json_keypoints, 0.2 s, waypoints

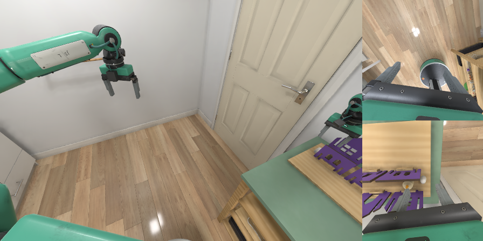R 680 -611 126, 3 -7 -100, 76 65 -2, 65. L 598 344 321, 0 0 -100, 0 -100 0, 110. Base. Head 10 41. Camera 139 14 620, 74 13 -66, 18 -98 0
{"right": {"points": [676.3, -602.9, 246.1, 647.5, -638.9, 127.5, 711.6, -583.5, 125.4]}, "left": {"points": [598.2, 343.7, 440.9, 598.0, 278.6, 321.0, 597.9, 408.6, 320.8]}, "base": [0.0, 0.0, 0.000], "head": [0.177, 0.721]}

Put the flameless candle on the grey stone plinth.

{"right": {"points": [662.5, -636.7, 219.7, 632.9, -669.9, 100.5, 701.2, -619.8, 99.6]}, "left": {"points": [597.9, 343.5, 441.1, 597.8, 278.4, 321.2, 597.7, 408.4, 321.0]}}
